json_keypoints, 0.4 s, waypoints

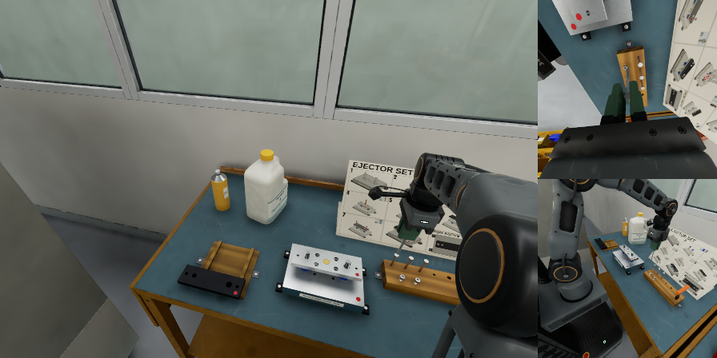R 487 -96 219, 0 -1 -100, 100 -9 0, 11. Base. Camera 26 182 687, 79 14 -59, 17 -99 0
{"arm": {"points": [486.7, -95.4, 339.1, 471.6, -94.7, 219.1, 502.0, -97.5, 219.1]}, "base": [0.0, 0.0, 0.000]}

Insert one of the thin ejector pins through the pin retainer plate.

{"arm": {"points": [466.9, 57.9, 330.7, 453.3, 59.0, 210.7, 480.4, 56.6, 210.7]}}
